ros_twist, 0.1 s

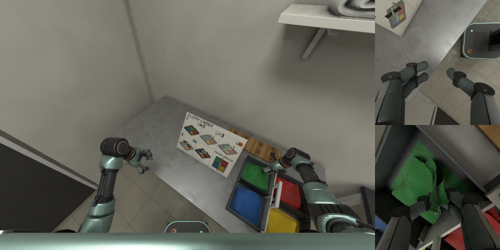R 432 -499 857, 3 22 -98, 18 -96 -21, 2, tips 0 -12 146, 12 7 147, -12 8 147. L 414 206 1036, 16 -26 -95, -99 1 -17, 32, tips 0 25 146, 12 -24 147, -12 -24 146. Base. Head 0 49. Camera 131 -1 1659, 66 0 -75, 0 -100 0

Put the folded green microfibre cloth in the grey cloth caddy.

right_twist: {linear: {x: -0.002, y: -0.008, z: -0.012}, angular: {x: -0.07, y: -0.02, z: 0.00}}
right_gripper: {position: 0.000}
right_thumb: {thumb_x: 0.000, thumb_y: 0.000, thumb_z: 0.000}
right_index: {index_x: 0.000, index_y: 0.000, index_z: 0.000}
right_middle: {middle_x: 0.000, middle_y: 0.000, middle_z: 0.000}
left_twist: {linear: {x: 0.000, y: 0.000, z: 0.000}, angular: {x: 0.00, y: 0.00, z: 0.00}}
left_gripper: {position: 0.032}
left_thumb: {thumb_x: 0.000, thumb_y: 0.000, thumb_z: 0.000}
left_index: {index_x: 0.000, index_y: 0.000, index_z: 0.000}
left_middle: {middle_x: 0.000, middle_y: 0.000, middle_z: 0.000}
cmd_vel: {linear: {x: 0.000, y: 0.000}, angular: {z: 0.00}}
head: {pan: 0.00, tilt: 0.00}
